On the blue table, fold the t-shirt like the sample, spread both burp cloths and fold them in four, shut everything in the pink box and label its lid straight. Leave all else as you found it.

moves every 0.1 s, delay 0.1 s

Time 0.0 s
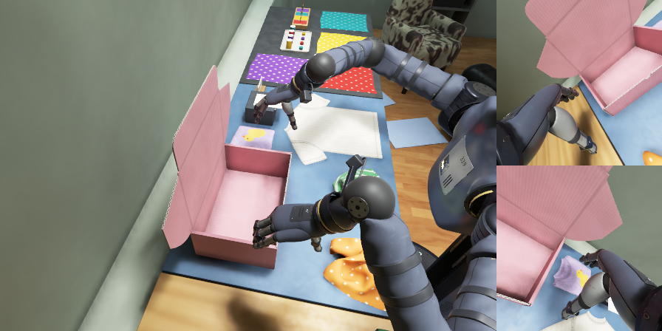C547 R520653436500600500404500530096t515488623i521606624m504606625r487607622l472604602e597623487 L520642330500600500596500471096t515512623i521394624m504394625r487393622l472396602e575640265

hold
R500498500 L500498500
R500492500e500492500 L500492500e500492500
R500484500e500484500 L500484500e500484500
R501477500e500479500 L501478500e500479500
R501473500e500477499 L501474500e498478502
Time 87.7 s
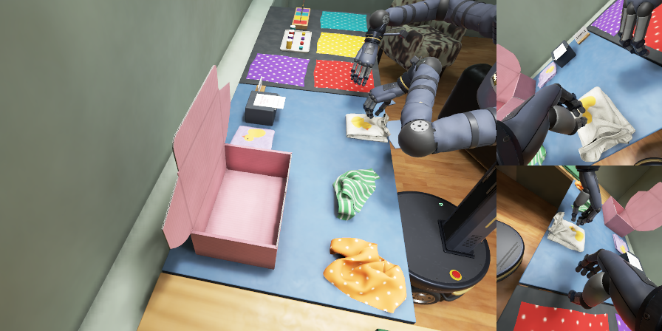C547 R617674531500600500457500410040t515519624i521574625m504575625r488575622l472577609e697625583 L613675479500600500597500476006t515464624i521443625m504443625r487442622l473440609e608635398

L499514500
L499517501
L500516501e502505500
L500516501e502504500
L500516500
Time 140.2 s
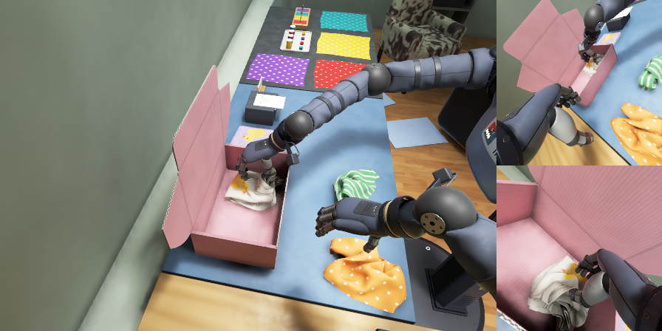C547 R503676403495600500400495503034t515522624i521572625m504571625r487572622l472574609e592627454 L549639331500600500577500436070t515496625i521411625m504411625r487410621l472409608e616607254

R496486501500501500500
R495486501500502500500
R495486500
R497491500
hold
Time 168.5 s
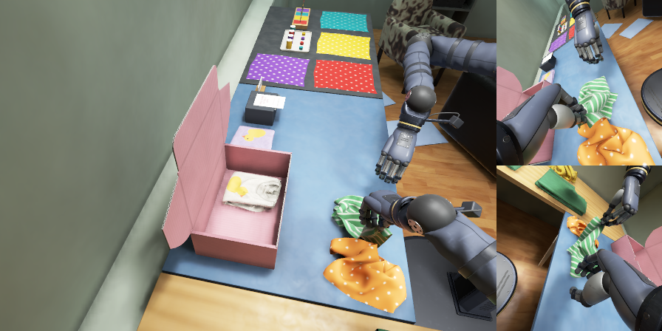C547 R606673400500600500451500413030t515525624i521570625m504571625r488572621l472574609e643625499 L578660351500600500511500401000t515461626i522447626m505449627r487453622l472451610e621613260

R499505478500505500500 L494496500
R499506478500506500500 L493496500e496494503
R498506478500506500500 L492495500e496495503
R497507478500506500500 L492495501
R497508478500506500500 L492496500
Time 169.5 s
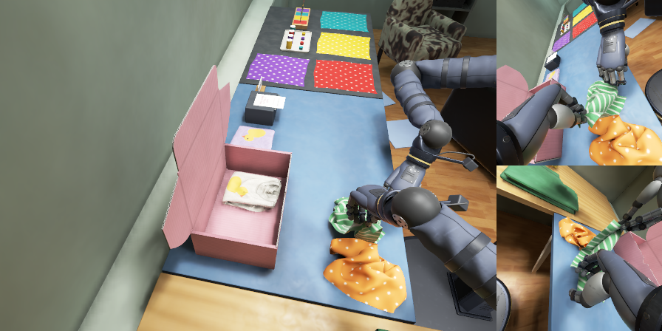C547 R603682376501600500433501426034t515523624i521571625m504571625r488572621l472574609e627637476 L569656351500600500511500401000t515461626i522447626m505449627r487453622l472451610e617611264

hold
hold
hold
hold
hold
R496503493500503500500
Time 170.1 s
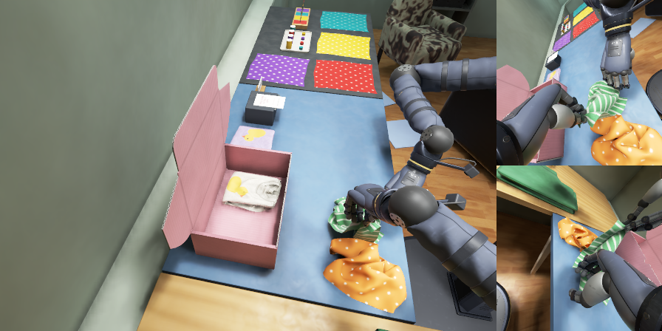C547 R603683374500600500432500427034t515523624i521571625m504571625r488572621l472574609e626639473 L568655351500600500511500401000t515461626i522447626m505449627r487453622l472451610e616611264

R493506487500505500500
R491507485500506500500e494504483
R490506487500506501500
R490506488500506501500
R490506489500506500500
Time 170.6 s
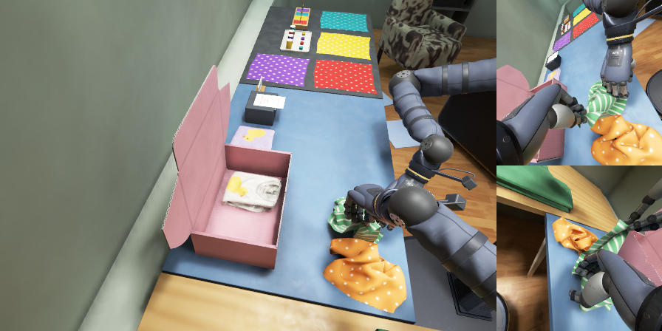C547 R599685368500600500426500433034t515523624i521571625m504571625r488572621l472574609e624640466 L568655351500600500512500401000t515461626i522447626m505449627r487453622l472451610e616611264

R487506490500505500500
R486506491500504500500
R485506492500504500500
R485506494499503501500
R488510497499502501500
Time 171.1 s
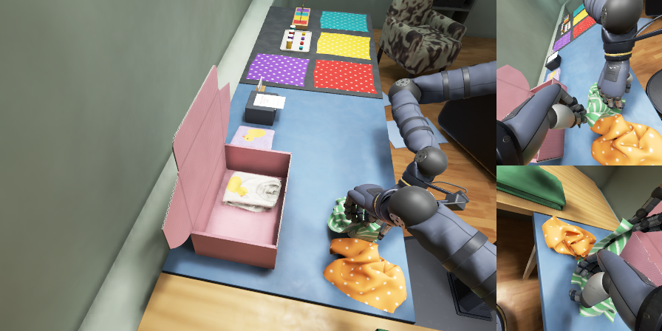C547 R592689363501600500420501440034t515523624i521571625m504571625r488572621l472574609e622643458 L568655351500600500511500401000t515461626i522447626m505449627r487453622l472451610e616611264

R492512499
R497508499500501500500
hold
R500500500
hold
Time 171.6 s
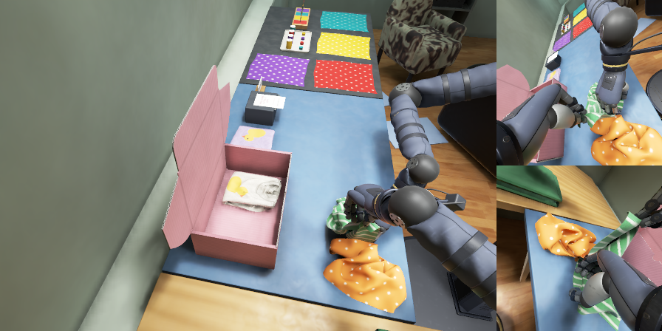C547 R588693362500600500418500442034t515523624i521571625m504571625r488572621l472574609e623645456 L568655351500600500511500401000t515461626i522447626m505449627r487453622l472451610e616611264

hold
R500501501
hold
R500502500
hold
R500502500
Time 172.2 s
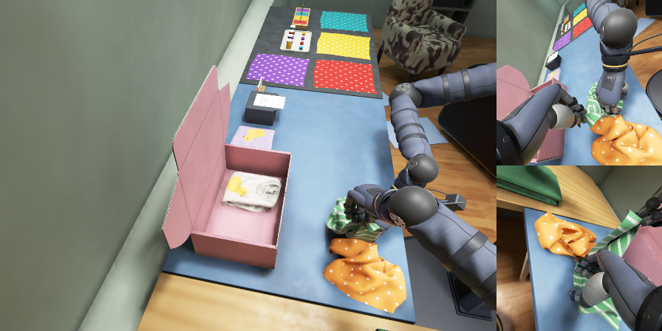C547 R588693362500600500418500442034t515523624i521571625m504571625r488572621l472574609e623645457 L568655351500600500511500401000t515461626i522447626m505449627r487453622l472451610e616611264

hold
R501502500
hold
R500503500
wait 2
R501503500501499500500t500502501i500498501m500498501r500497500l500497500
R500503501501494500500t500504500i500496500m500496500r500495500l500495500
R498503501500489499500t500505500i500495500m500495500r500495500
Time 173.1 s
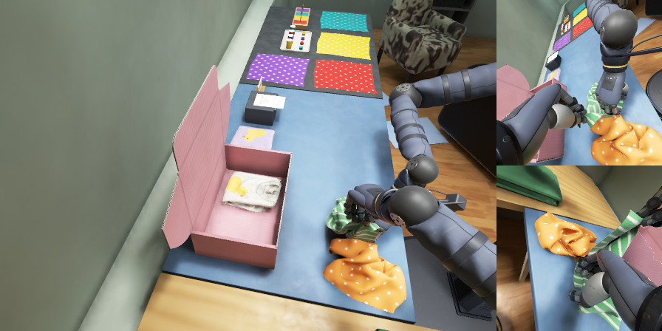C547 R588694362499600500419499442033t515522624i521571625m504571625r488571621l472573609e623645456 L568655351500600500511500401000t515461626i522447626m505449627r487453622l472451610e616611264

R497503502500487499500t500506500i500494500m500495500r500495500l500495500
R497503502500487500500m500495500r500495500l500495500
R497503501500491500500t499505500i500495500m500495500r500495500l500494500
Rt499505500i500494500m500495500r500495500l501494500
R499504500t499506500i500494500m500495500r500495500l501494500
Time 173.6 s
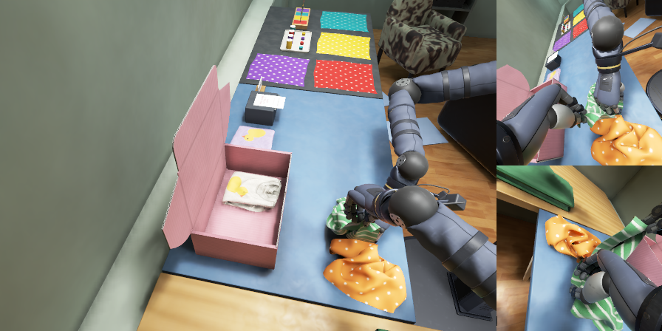C547 R587693362499600499432499427020t516528625i521564626m504563625r488563621l472565610e622642459 L568655351500600500512500401000t515461626i522447626m505449627r487453622l472451610e616611264

Rt499506500i500494500m500495500r500495500l500494500
R499504500t500507499i500494500m500495500r500495500l500494500
Rt500509499i500494500m500495500r500495500l500494500
R499503500t500509499i500493499m500495500r500495500l500494500
Rt500508499i500492499m500495500r500495500l500494500
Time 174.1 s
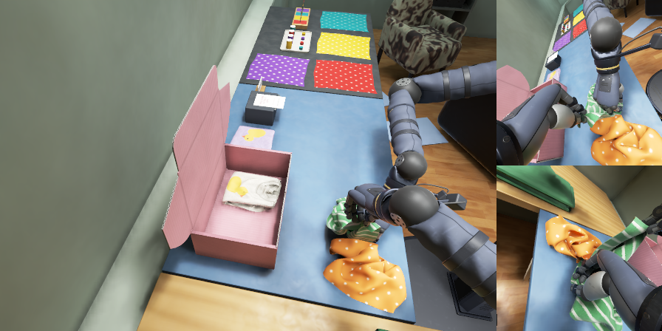C547 R587693362500600499432499426006t515534625i521556626m504555625r488555622l472555610e622642459 L568655351500600500511500401000t515461626i522447626m505449627r487453622l472451610e616611264

Rt501507500i500493499m500495500r500495500
Rt501508499i500494498m500495499r500495500
R500504501t502507499i499497499m500499499
R500504501t503519493i499491496m501495497
Rt505533485i498484493m501491496
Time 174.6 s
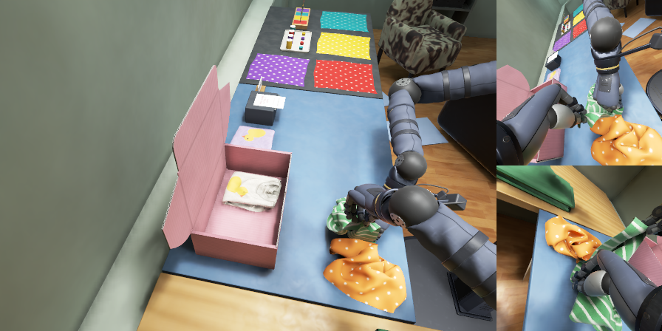C547 R586693362500600499432499426000t514538626i521550625m504550626r488548622l472549610e622642459 L568655351500600500511500401000t515461626i522447626m505449627r487453622l472451610e616611264

Rt507543476i497477488m501487493
hold
Rt507540477
hold
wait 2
R504495502
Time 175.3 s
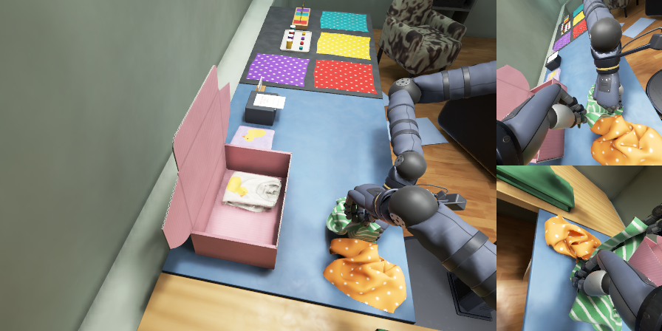C547 R586693362499600499432499426000t515542625i521549625m506550626r488547622l472549610e622642459 L568655351500600500511500401000t515461626i522447626m505449627r487453622l472451610e616611264

R507489503
R508485504
R508485506
R507485507
R507487507
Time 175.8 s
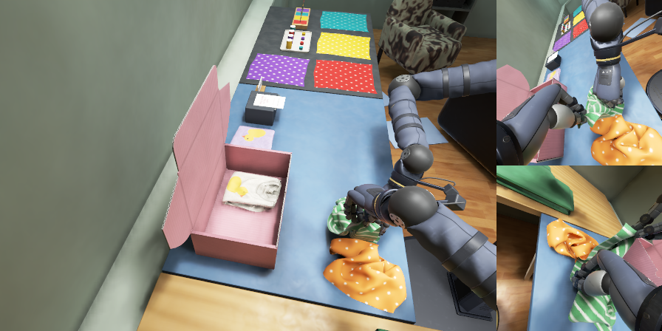C547 R589688364500600499432499426000t515542625i521549625m506550626r488547622l472549610e622640461 L568655351500600500511500401000t515461626i522447626m505449627r487453622l472451610e616611264

R507487507501499499500
R507487509501498499500
R506488511500497500500
R507489512500497500500
R507490513
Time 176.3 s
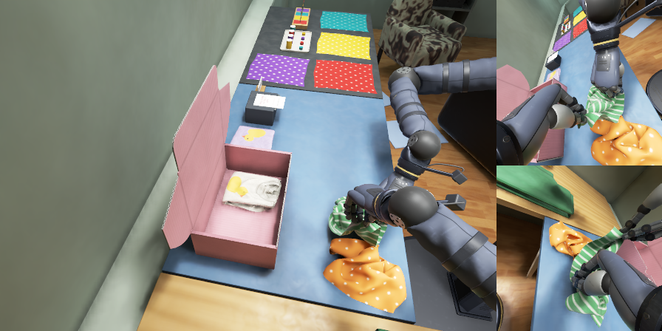C547 R593681368500600500434500425000t515542625i521549625m506550626r488547622l472549610e623636467 L568655351500600500512500401000t515461626i522447626m505449627r487453622l472451610e616611264

R506491512501498500500
R504494508
hold
R500500500500500499500
hold
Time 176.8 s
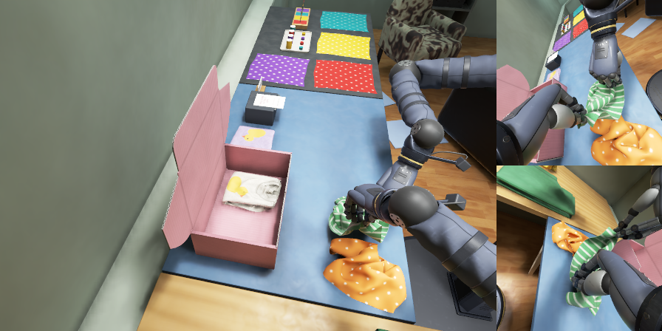C547 R596677373500600501436501423000t515542625i521549625m506550626r488547622l472549610e624634471 L568655351500600500511500401000t515461626i522447626m505449627r487453622l472451610e616611264

hold
hold
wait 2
R501492511 L502497503
R501485522e507487521 L503494507
R500481527e509484524 L504492510499499500500
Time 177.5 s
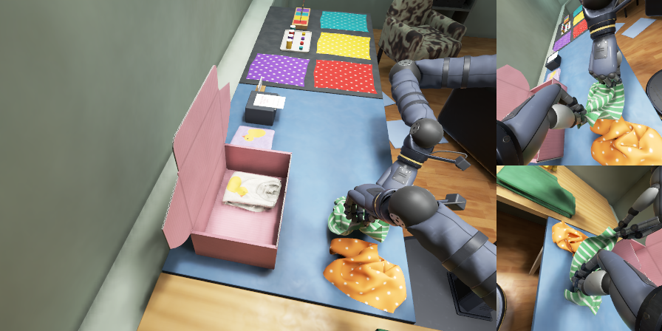C547 R596676375501600501436501423000t515542625i521549625m506550626r488547622l472549610e624633473 L568655351500600500512500401000t515461626i522447626m505449627r487453622l472451610e616611265

R500481526e510486523 L504491510
R499481525e511487522 L503491509500499500500
R499481523500500500500e512488522 L503491508
R498481523e512488520 L503490509500499500500
R498480523e512488519 L503490511
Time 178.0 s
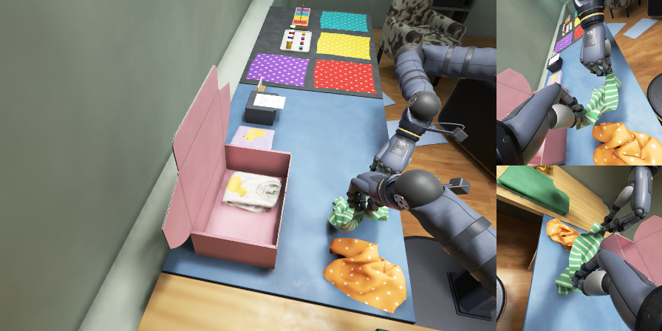C547 R595666388500600500436500423000t515542625i521549625m506550626r488547622l472549610e630626485 L570650356500600500513500401000t515461626i522447626m505449627r487453622l472451610e613609267

R498480523500500500500e512487517 L503490511500499500500
R497480522e512487516 L503489510
R497479521 L503489510500499500500
R496478521 L503488511
R495479521 L503487512500499500500
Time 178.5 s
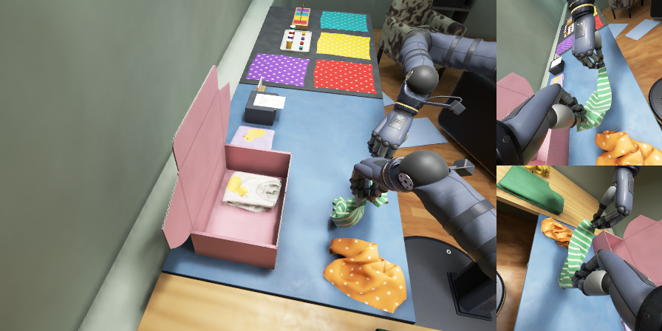C547 R594655401500600500436500423000t515542625i521549625m506550626r488547622l472549610e637619494 L571644362500600500515500401000t515461626i522447626m505449627r487453622l472451610e611606270

R495479521 L503487513
R495478520 L502487514500499500500
R494477520 L502486514
R493477520 L502485514500499500500
R493477519 L502484514
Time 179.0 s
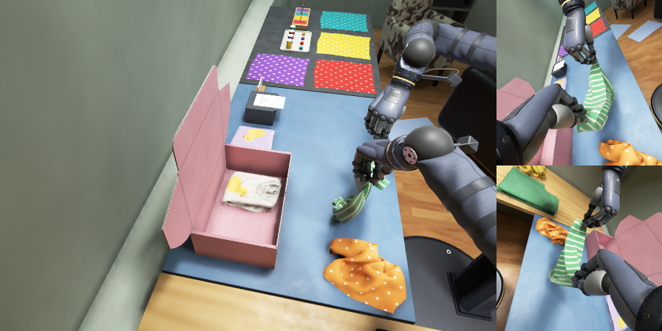C547 R591643412500600500436500423000t515542625i521549625m506550626r488547622l472549610e642613500 L573637369500600499516499401000t515461626i522447626m505449627r487453622l472451610e607603275

R493476518 L501483514500499500500
R493476518 L501483513500499500500
R494476518499500501500 L501482512501499500500
R494476518 L500481512502499501500e497487508
R495475517498500502500e508490505 L500479512503498501500e498488506
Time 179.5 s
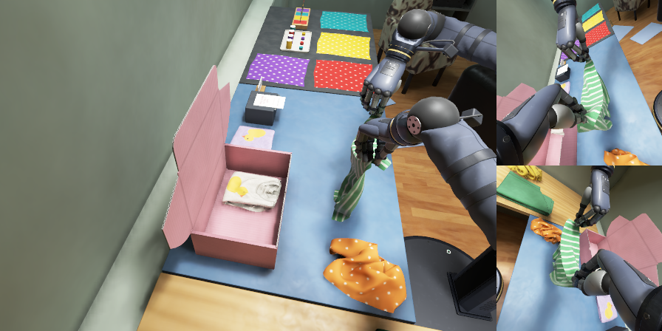C547 R587630422500600499436499423000t515542625i521549625m506550626r488547622l472549610e645609503 L573628377500600500518500402000t515461626i522447626m505449627r487453622l472451610e603599281

R495475516496500503500 L500478511505498501500
R495474516496500504500 L500477510506498501500
R495474516496500504500 L499475510506498501500
R495473516496500503500 L498474509505498501500
R495476514496500503500 L498475508505498501500m501516491
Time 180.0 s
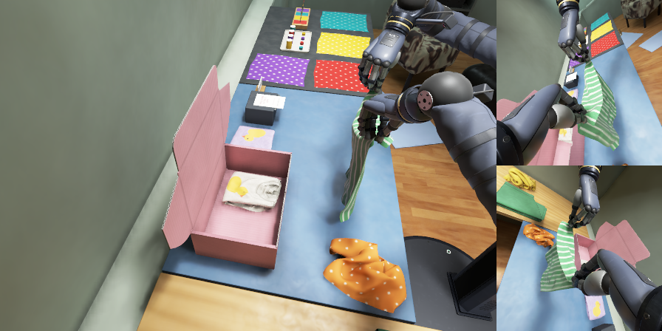C547 R584616431494600493437491423000t515542625i521549625m506550626r488547622l472549610e650605505 L573616383498600509521509403000t515461626i522447626m505449628r487453622l472451610e602594284

R497485508 L499485505
R500495503499500501500 L500495502
hold
hold
hold
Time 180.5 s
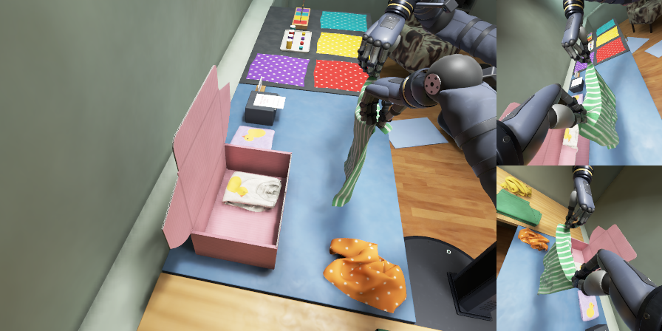C547 R583609435491599489437486424000t515542625i521549625m506550626r488547622l472549610e651604506 L572609386497599513523513404000t515461626i522447626m503450627r487453622l472451610e601592285

hold
R500501499 Li496526487
hold
Lm502512493
hold
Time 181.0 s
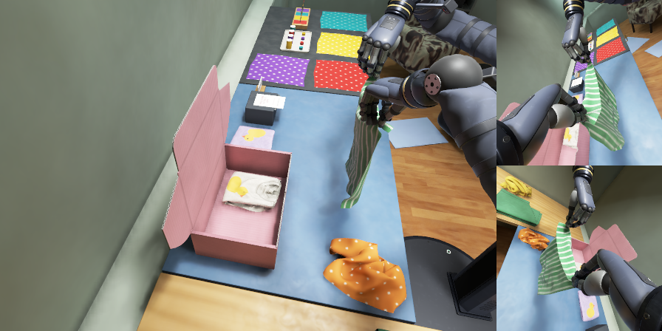C547 R583609435491599489437486424000t515542625i521549625m506550626r488547622l472549610e651604506 L572609386497599513523513404000t515458626i523447627m503452626r487453622l472451610e601592285

hold
hold
Lm501514492
hold
hold
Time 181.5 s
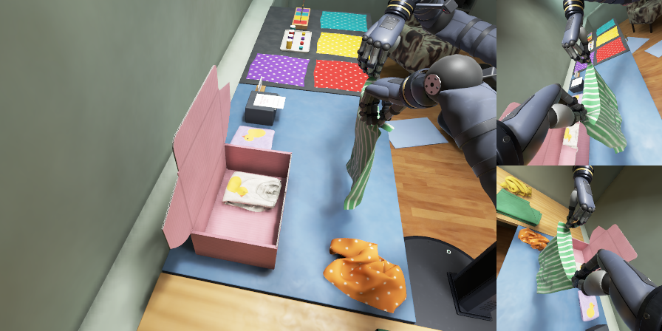C547 R583609434491599489437486424000t515542625i521549625m506550626r488547622l472549610e651604506 L572609385497599513523513404000t515456625i523447626m504450627r487453622l472451610e601592285

hold
hold
hold
hold
hold
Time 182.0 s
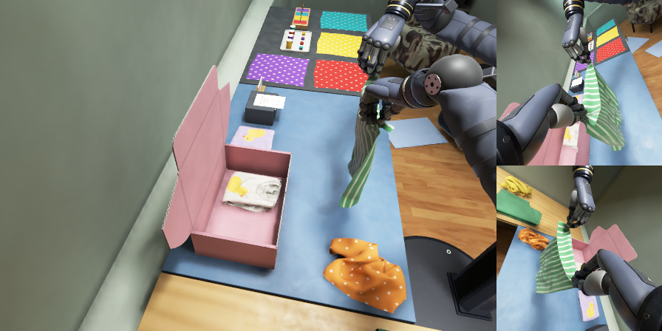C547 R583609434491599489437486424000t515542625i521549625m506550626r488547622l472549610e651604506 L572609386497599513523513404000t514455625i523448626m504450627r487453622l472451610e601592285

hold
hold
hold
hold
hold
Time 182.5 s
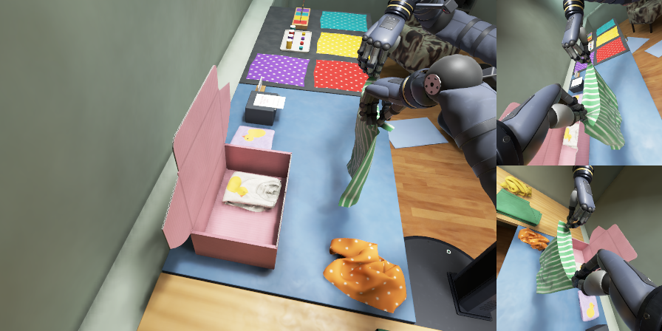C547 R583609434491599489437486424000t515542625i521549625m506550626r488547622l472549610e651604506 L572609386497599513523513404000t514455625i523448626m504449627r487453622l472451610e601592285

hold
hold
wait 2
R491499492500497500500 L507500491500497500500
R481499484501495499500 L514500481499495500500
R478499479502495499500 L516500477499495500500
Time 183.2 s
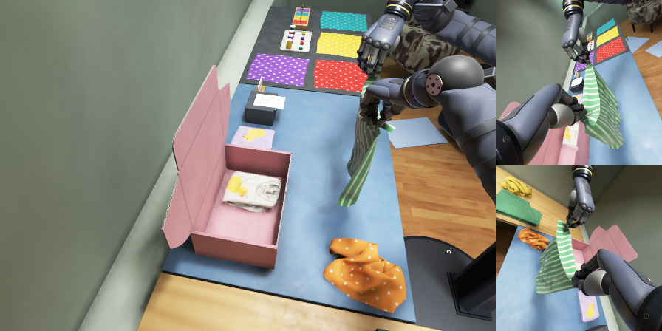C547 R581609434491599489438486423000t515542625i521549625m506550626r488547622l472549610e649604505 L574609384497599513525513404000t514455625i523448626m504449627r487453622l472451610e602592284

R479499479502495499500 L515500478499495500500e515496480
R480499480501494499500e477493480 L514500481498494499500
R481500481501494499500 L514499484498494499500
R482500480501495500500 L514500486498495499500
R483500479501495500500 L512500487499495500500
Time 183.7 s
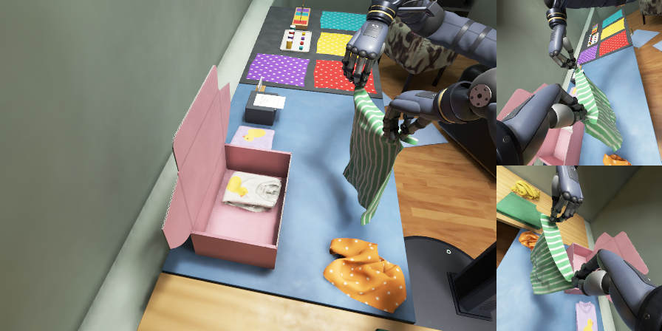C547 R570609423495599491447490416000t514542625i521549625m506550626r488547622l472549610e636601494 L582609373496599510535510407000t514455625i523448626m504449627r487453622l472451610e610591273

R484499478501495500500 L511500488499494499500
R485499477501496500500 L511500490498495499500
R485500477500496500500 L510499492497495499500
R485500477500496500500 L510499492497495499500
R486500477500496501500 L509500492498495498500
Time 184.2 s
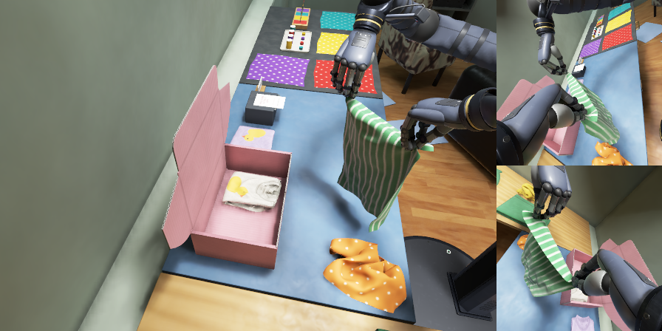C547 R561609410497600492454491412000t514543625i521549625m506550626r488547622l472549610e625599481 L588609367497600506544507410000t514455625i523448626m504450627r487453622l472451610e614590268

R486499476500496501500 L509500493498495498500
R487500475500496500500e488494475 L509499494498495499500
R488500475500496500500e489493475 L508499495498496499500
R489500475500497501500e490495475 L507500496497496499500
R490500475500497501500e491494475 L505500498497495499500
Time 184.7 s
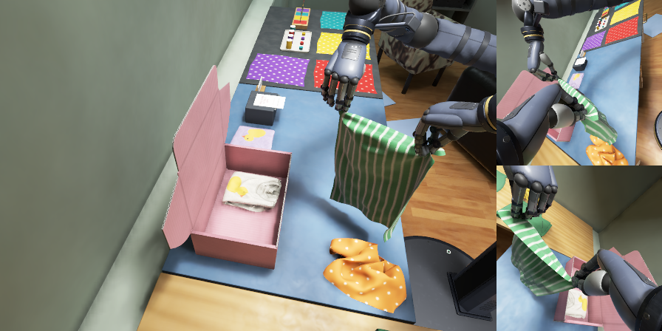C547 R554609397498600492461492408000t514543625i521549625m506550626r488547622l472549610e618597467 L592609363499600502552503415000t514454625i523448626m504449627r487453622l472451610e617589267

R491501475501497501500e492495474 L505501499499495499500
R491501474501498500500 L505502500500496499500
R492504473501499500500 L505505500500497500500
R492505474501499500500 L504506501500497500500
R493507474502498500500 L504507502500496500500
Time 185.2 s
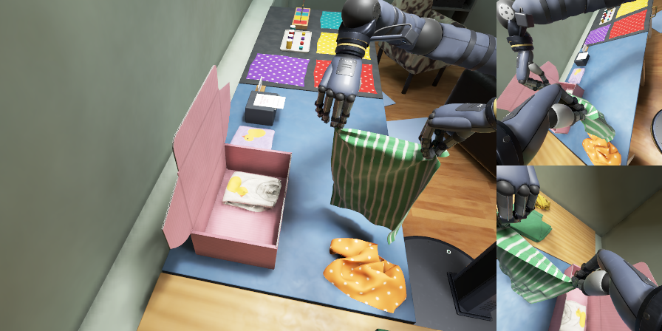C547 R549610383498600493465493407000t514543625i521549625m506550626r488547622l472549610e614594452 L595610363500600500559500419000t514454625i523448626m504449627r487453622l472451610e617588267

R494507476e496494473 L503507503500496500500
R496505485e499494486 L502504502
hold
hold
hold
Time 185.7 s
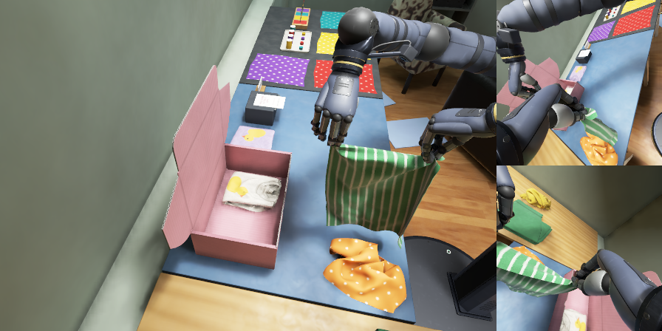C547 R546613373498600495467495406000t515543625i521549625m506550626r488547622l472549610e613592442 L596613363500600500562500422000t514454625i523448626m504449627r487453622l472451610e617588267

hold
hold
R500499499
R499499500
hold
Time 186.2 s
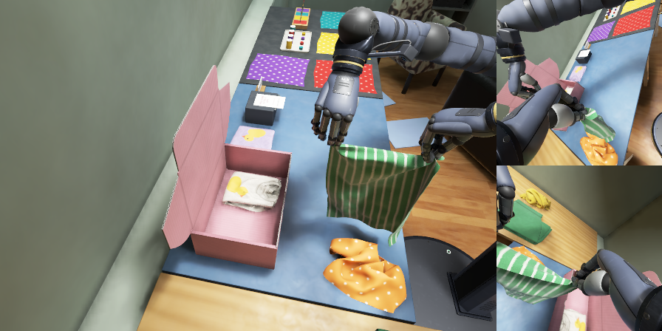C547 R546613373498600495466494406000t515543625i521549625m506550626r488547622l472549610e613592442 L596613363500600500562500422000t514454625i523448626m504449627r487453622l472451610e617588267

hold
hold
hold
hold
hold
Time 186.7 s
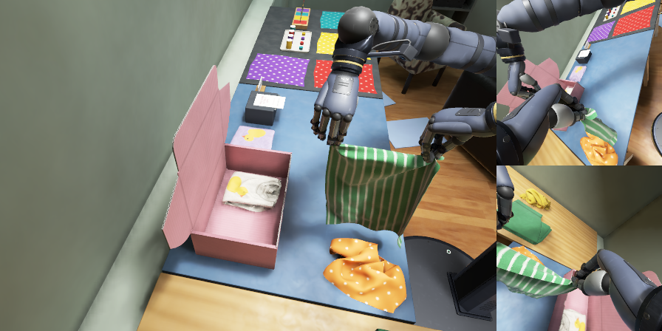C547 R546613373498600495466494406000t515543625i521549625m506550626r488547622l472549610e613592442 L596613363500600500562500422000t514454625i523448626m504449627r487453622l472451610e617588267

hold
hold
hold
hold
hold
